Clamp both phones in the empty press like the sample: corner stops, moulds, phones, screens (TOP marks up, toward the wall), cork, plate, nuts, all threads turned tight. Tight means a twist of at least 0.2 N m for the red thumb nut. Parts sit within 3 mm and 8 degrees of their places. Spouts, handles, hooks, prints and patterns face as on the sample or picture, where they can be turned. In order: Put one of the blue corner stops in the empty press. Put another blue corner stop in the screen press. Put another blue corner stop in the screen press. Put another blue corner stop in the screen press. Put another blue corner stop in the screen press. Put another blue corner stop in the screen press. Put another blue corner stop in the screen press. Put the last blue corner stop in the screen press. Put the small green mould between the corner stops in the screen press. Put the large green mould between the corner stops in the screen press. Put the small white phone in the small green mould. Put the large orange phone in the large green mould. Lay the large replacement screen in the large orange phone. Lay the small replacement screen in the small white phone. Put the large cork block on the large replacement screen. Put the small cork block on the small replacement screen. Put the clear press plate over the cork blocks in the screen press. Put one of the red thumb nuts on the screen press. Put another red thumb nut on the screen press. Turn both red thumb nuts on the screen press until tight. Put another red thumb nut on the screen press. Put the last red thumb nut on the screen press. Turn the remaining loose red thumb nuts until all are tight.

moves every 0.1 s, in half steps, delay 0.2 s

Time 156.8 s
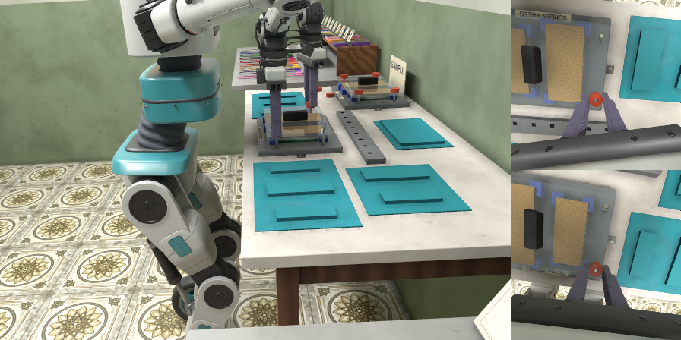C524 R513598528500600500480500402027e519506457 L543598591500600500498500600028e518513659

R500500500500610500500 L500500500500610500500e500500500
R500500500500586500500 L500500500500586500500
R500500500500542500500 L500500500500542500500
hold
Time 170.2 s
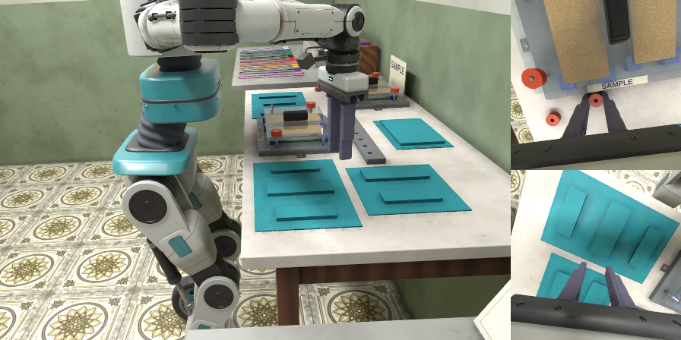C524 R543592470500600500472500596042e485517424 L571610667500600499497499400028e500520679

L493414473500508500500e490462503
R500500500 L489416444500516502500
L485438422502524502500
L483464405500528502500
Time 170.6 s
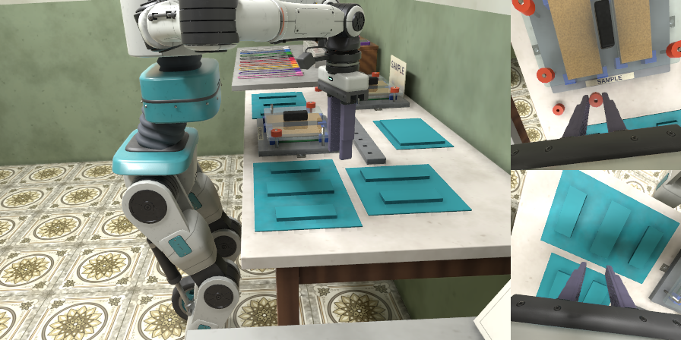C524 R543592470500600500472500596042e485517424 L570592661500600500491500400028e498513679

L480486399500528502500
L480496399498528500500
L480500399498530500500
L482502399498530500500e532486472
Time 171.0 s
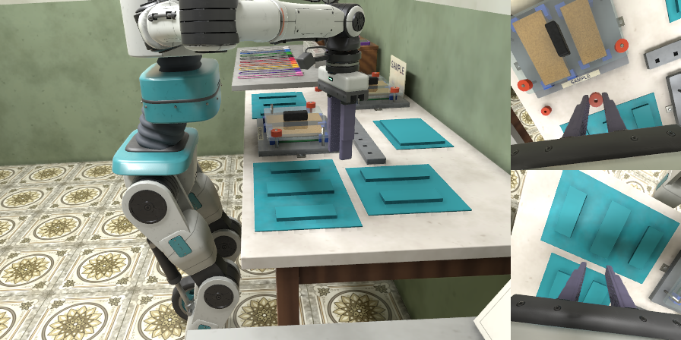C524 R543592471500600500472500596042e485517424 L566587642500600501472501404028e501510676

L482502399500528502500
L482500399500528502500
L482500399498530500500
L482500399498530500500
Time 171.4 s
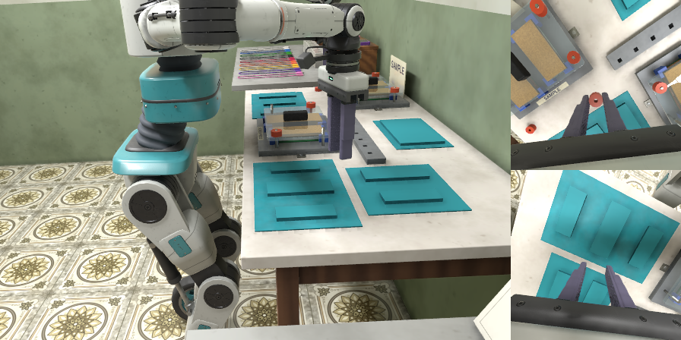C524 R544592470500600500472500596042e485517424 L561588617499600501449500414028e509507669

L480500399500528500500
L480500401500528500500e542488439
L482500401498530500500e538488438
L482498399498530500500
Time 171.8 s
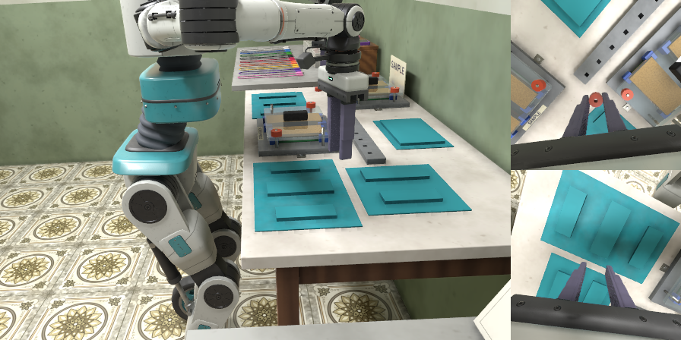C524 R543592471500600500472500596042e485517424 L557588598500600501434500425028e518506657

L480500399498528500500
L482500399500528500500
L482500399500530500500
L482500399498530500500
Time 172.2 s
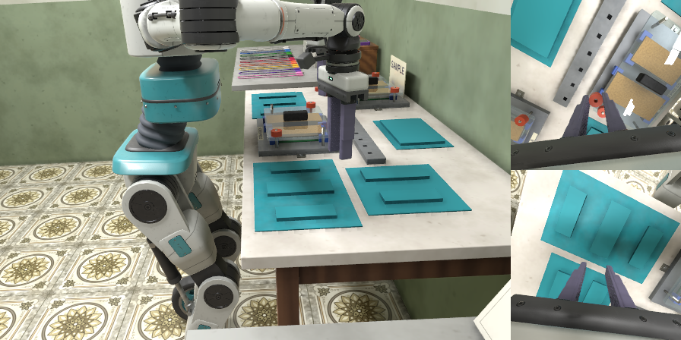C524 R544592471500600500472500596042e485517424 L553587573500600501417500444028e526505641

L482500401498528500500
L482500401498528500500
L480500399500530500500e509504410
L480500399500530500500e501500407
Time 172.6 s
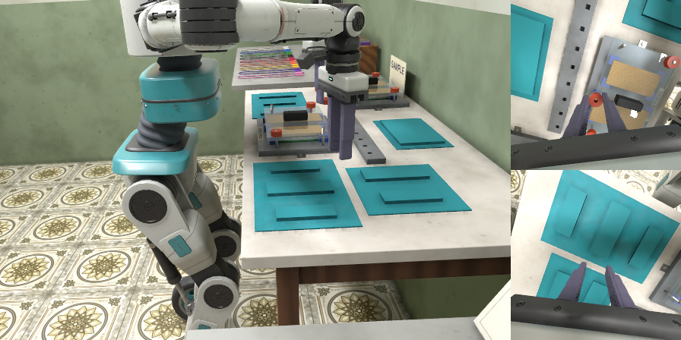C524 R543592471500600500472500596042e485517424 L548588551499600501407500464028e530506622

L483504407498526500500e498508415
L487514424498522498500
L490522448498516498500
L495526475
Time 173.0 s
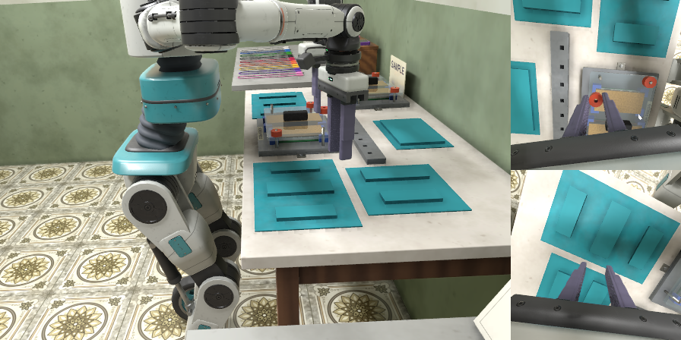C524 R543592470500600500472500596042e485517424 L544589532500600501401500483028e530508603

L501520492498502500500
L500510498
hold
hold
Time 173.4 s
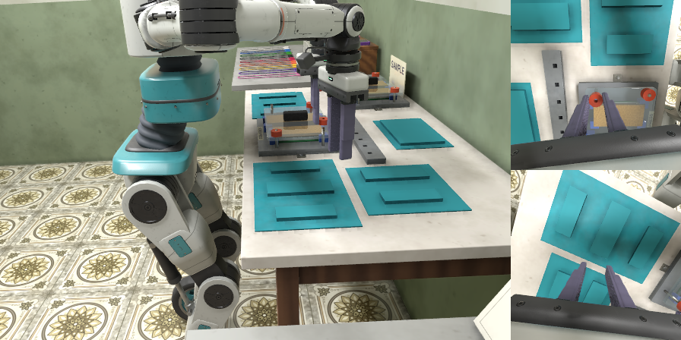C524 R544592471500600500472500596042e485517424 L544593528500600500401500487028e530511600

hold
L500502500
L500506500
L500510498
L500512500
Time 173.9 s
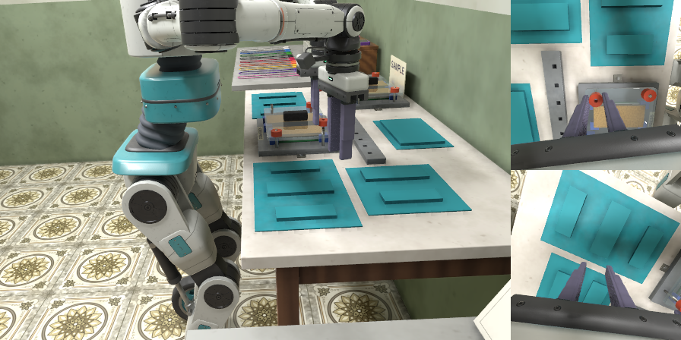C524 R543592471500600500472500596042e485517424 L544593528500600500401500487028e530511600

L500514500
L500514500
L500512500
L500508500
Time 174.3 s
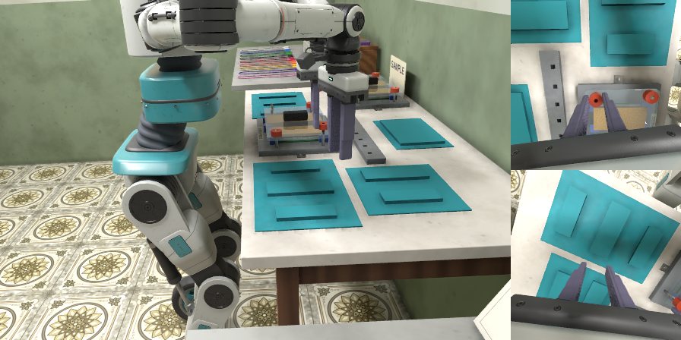C524 R543592471500600500472500596042e485517424 L544596528500600500401500487028e530513600

hold
hold
L502500500500500500511
hold
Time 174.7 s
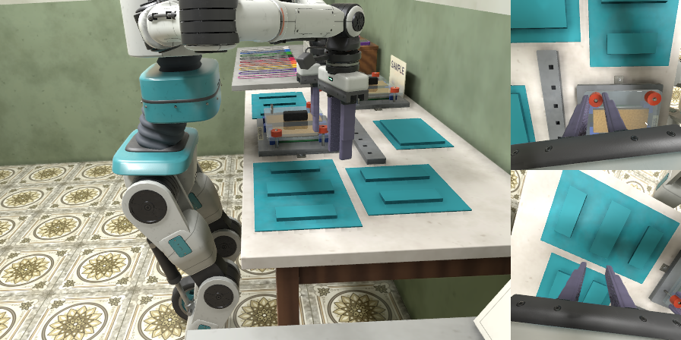C524 R543592471500600500472500596042e485517424 L543598528500600500401500487028e530513600

hold
hold
hold
hold
L498498500
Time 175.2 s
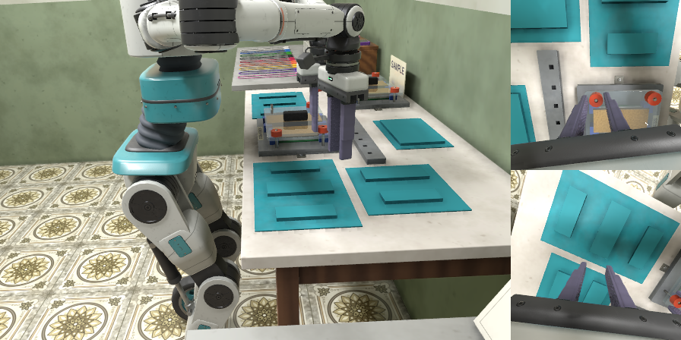C524 R544592471500600500472500596042e485517424 L544598528500600500401500487039e530513600

R500496500 L498488500
R500492502500498500500 L500476500
R499484506 L502460504
R500480516500496500500 L501448512502498500500
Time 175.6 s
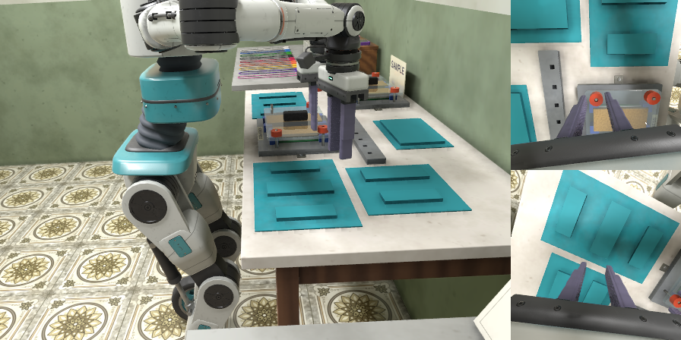C524 R543591471500600500472500596042e485517424 L544594528500600500401500487039e530512600

R502482536500488500500 L502456531500492500500
R499488556500482500500 L506476553500488500500
R499494576500478500500e549482530 L509490572500484500500
R500498587500476500500e556480537 L510496584500482500500
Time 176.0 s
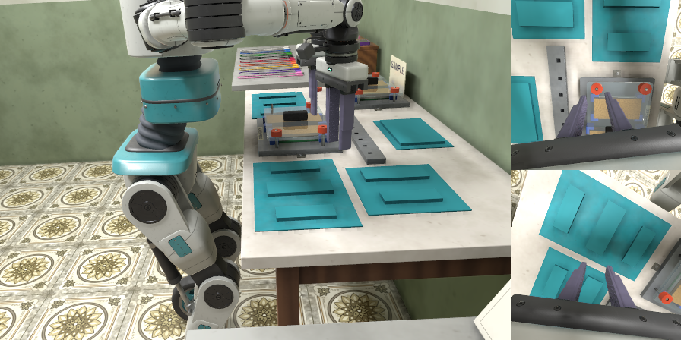C524 R543587480500600500462500593042e489516426 L545586536500600500402500480039e530507607

R499500589500474500500 L511500590500482502500
R499502591500472500500 L511502590502480502500
R499500591500474500500 L510500588502480500500
R499500591502474500500 L510500588502480500500
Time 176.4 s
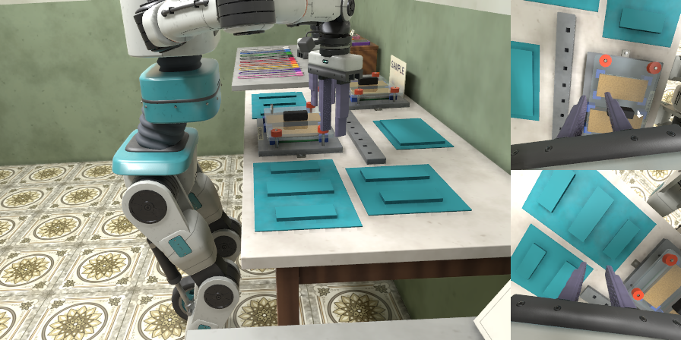C524 R544587500500600499445501583042e502512436 L547586556500600500406500466039e529505625

R497500588502474500500e553488561 L509500590500482500500
R500502587502474500500 L509500590500482500500
R500510581500476500500 L509500590502480500500
R500518570500480500500 L512500588502480502500e468496565
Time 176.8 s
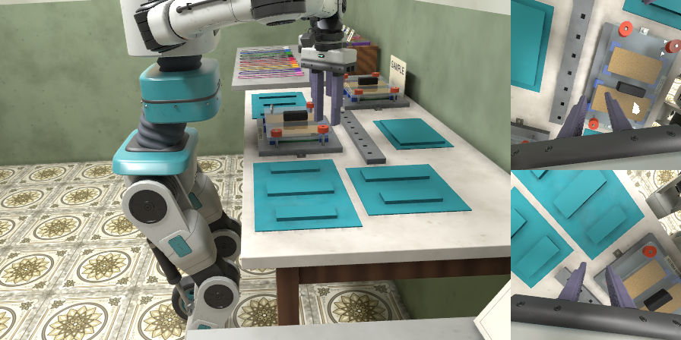C524 R543587517500600500431500572042e514510449 L549586573500600500411500455039e525505643

R500520546502486498500 L512500588500480502500
R499518524502492498500 L510500588500480500500
R499510510 L508500588502482500500
L510500588502482500500
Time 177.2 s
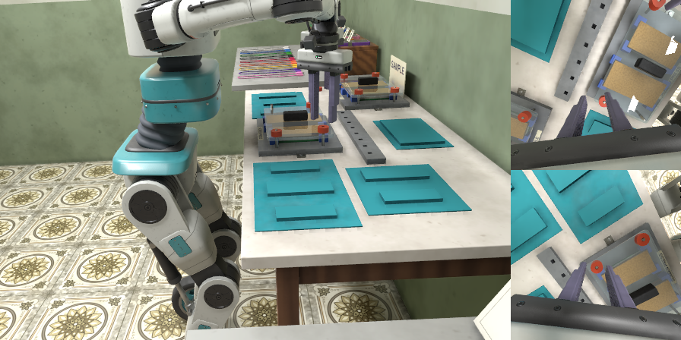C524 R543592528500600500423500564042e520512457 L552586595500600499420500440039e517505658

L511500590502482500500
L511500590502480500500
L512500588500480500500e457504543
L510500588500480500500
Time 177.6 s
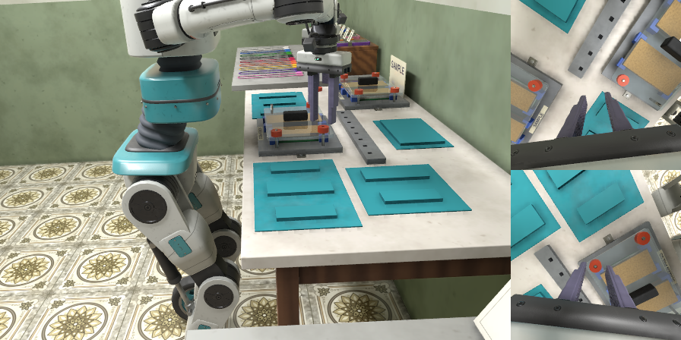C524 R543592528500600500423500564042e521512458 L554586612500600500428500430039e508508670

R500502500 L510500588502480500500
L509500590502482500500
R500500500 L511500590500482500500
L511500590500480500500
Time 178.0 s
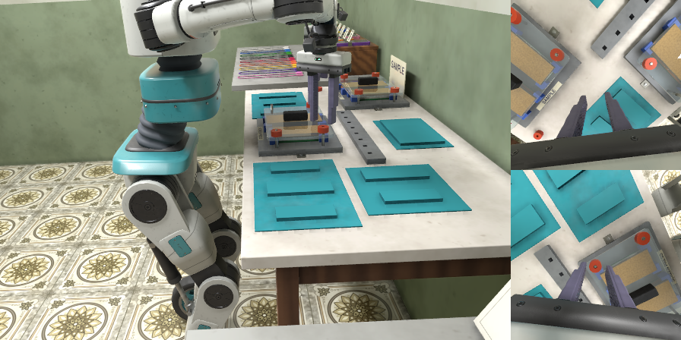C524 R543592528500600500423500564042e521512458 L556586631500600500439500421039e498510678

L512500588502480500500
L510500588502480500500
L510500588502482500500e476504513
L510502588500482500500e481500510
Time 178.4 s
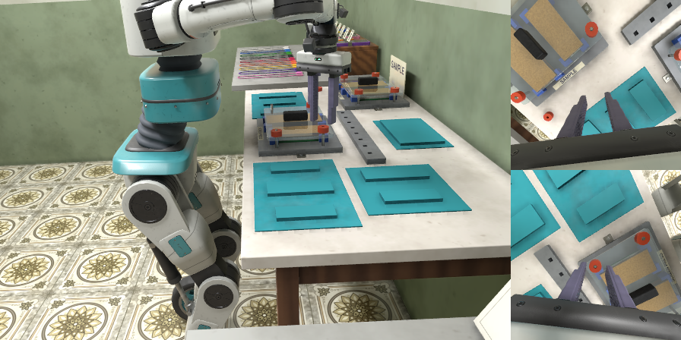C524 R543592528500600500423500564042e521512458 L559586653499600500453499412039e491513683

L512510588500480498500
L512524588502480498500
L512544588502480500500
L510560588502482500500
